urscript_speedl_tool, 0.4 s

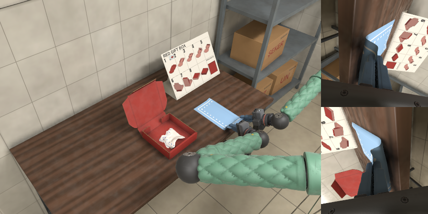R 462 1172 1187, -76 39 52, 27 92 -30, 2. L 388 1173 1121, -46 39 80, -27 -92 29, 2. Base. Camera 1214, 0 68 74, 100 0 0

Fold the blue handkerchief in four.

speedl(in_tool([0.006, -0.055, 0.022, -0.45, 0.00, 0.09]), a=5) # right
rq_move(255) # right
speedl(in_tool([0.004, 0.054, 0.022, 0.45, 0.01, -0.09]), a=5) # left
rq_move(255) # left
set_base([0.000, 0.000, 0.000])
